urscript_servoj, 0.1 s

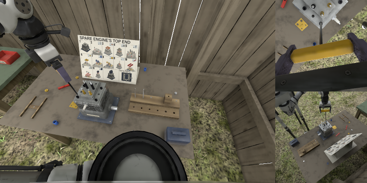R joints -99 111 76 106 66 97 -147, 577 298 364, 0 -1 -100, -69 -72 1, 99. Torso joints 662. Base. Head 0 54. Camera 243 0 694, 59 0 -81, 0 -100 0
servoj([-1.7286, 1.9302, 1.3211, 1.8460, 1.1449, 1.6942, -2.5690])
rq_move(25)
set_torso([0.662])
set_base([0.000, 0.000, 0.0000])
set_head([0.0001, 0.9439])

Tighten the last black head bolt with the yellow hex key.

servoj([-1.7345, 1.9309, 1.3314, 1.8514, 1.1460, 1.6820, -2.6421])
rq_move(48)
set_base([0.000, 0.000, 0.0001])
